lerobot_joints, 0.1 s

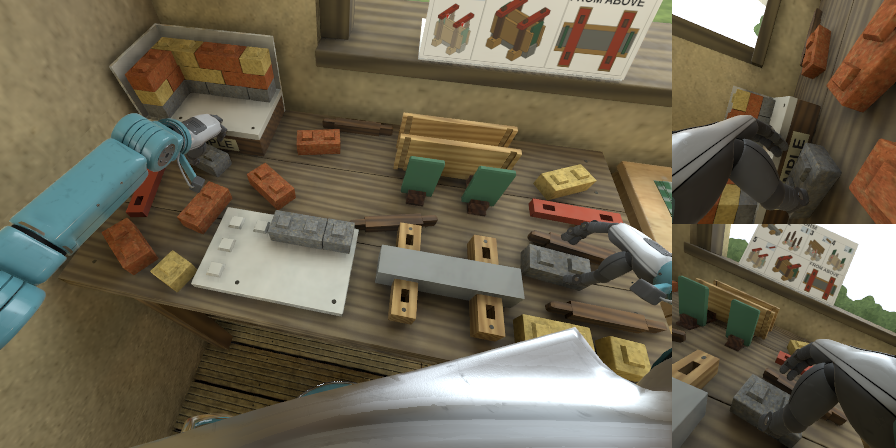R joints -50 25 47 130 55 -42 21, 265 -474 66, 29 22 -93, 84 -52 14, 64, tips 15 7 124, 21 86 126, 4 86 126. L joints 60 21 -59 65 29 -38 -4, 695 148 64, 44 23 -87, -71 68 -18, 61, tips 15 -9 124, 21 -85 125, 4 -84 125. Torso joints 326. Base. Camera 129 -16 548, 52 -12 -84, -23 -97 0
{"right_j1.pos": -50.4, "right_j2.pos": 24.7, "right_j3.pos": 47.3, "right_j4.pos": 129.7, "right_j5.pos": 54.6, "right_j6.pos": -42.0, "right_j7.pos": 21.3, "right_grip.pos": 66, "right_thumb_x.pos": 14.9, "right_thumb_y.pos": 7.4, "right_thumb_z.pos": 124.5, "right_index_x.pos": 21.5, "right_index_y.pos": 86.3, "right_index_z.pos": 125.6, "right_middle_x.pos": 3.8, "right_middle_y.pos": 86.0, "right_middle_z.pos": 125.7, "left_j1.pos": 60.0, "left_j2.pos": 21.0, "left_j3.pos": -58.8, "left_j4.pos": 64.9, "left_j5.pos": 28.8, "left_j6.pos": -38.4, "left_j7.pos": -4.5, "left_grip.pos": 63, "left_thumb_x.pos": 14.7, "left_thumb_y.pos": -8.8, "left_thumb_z.pos": 124.2, "left_index_x.pos": 21.1, "left_index_y.pos": -84.6, "left_index_z.pos": 125.4, "left_middle_x.pos": 4.2, "left_middle_y.pos": -84.4, "left_middle_z.pos": 125.4, "t1.pos": 325.9, "forward.pos": 0.0, "left.pos": 0.0, "turn_left.pos": 0.0}

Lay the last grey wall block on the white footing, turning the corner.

{"right_j1.pos": -50.4, "right_j2.pos": 24.7, "right_j3.pos": 47.3, "right_j4.pos": 129.8, "right_j5.pos": 54.6, "right_j6.pos": -42.0, "right_j7.pos": 21.3, "right_grip.pos": 66, "right_thumb_x.pos": 14.9, "right_thumb_y.pos": 7.7, "right_thumb_z.pos": 124.5, "right_index_x.pos": 21.5, "right_index_y.pos": 87.0, "right_index_z.pos": 125.6, "right_middle_x.pos": 3.8, "right_middle_y.pos": 86.5, "right_middle_z.pos": 125.6, "left_j1.pos": 59.2, "left_j2.pos": 20.4, "left_j3.pos": -58.6, "left_j4.pos": 63.9, "left_j5.pos": 27.5, "left_j6.pos": -37.6, "left_j7.pos": -3.7, "left_grip.pos": 63, "left_thumb_x.pos": 14.7, "left_thumb_y.pos": -8.6, "left_thumb_z.pos": 124.2, "left_index_x.pos": 21.1, "left_index_y.pos": -84.7, "left_index_z.pos": 125.4, "left_middle_x.pos": 4.2, "left_middle_y.pos": -84.4, "left_middle_z.pos": 125.3, "t1.pos": 325.9, "forward.pos": 0.0, "left.pos": 0.0, "turn_left.pos": 0.0}
